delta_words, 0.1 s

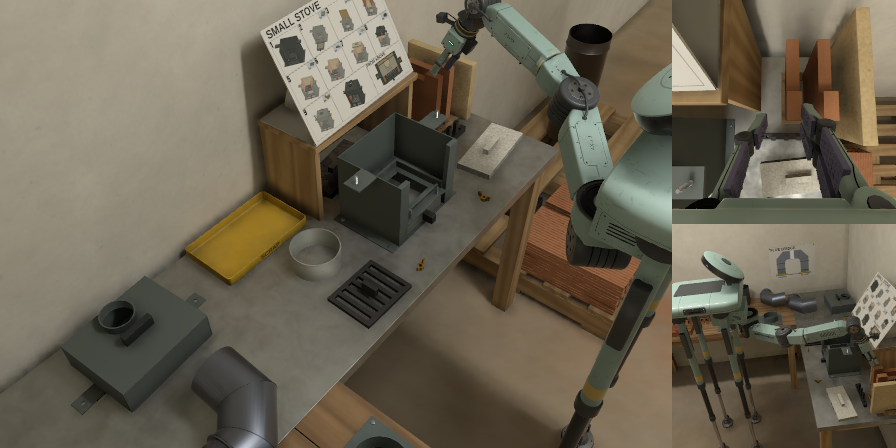R 259 1008 1636, -33 90 29, 65 0 76, 42. Base. Camera 1266, -3 71 71, 100 4 0

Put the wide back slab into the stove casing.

R right 0 B519463501
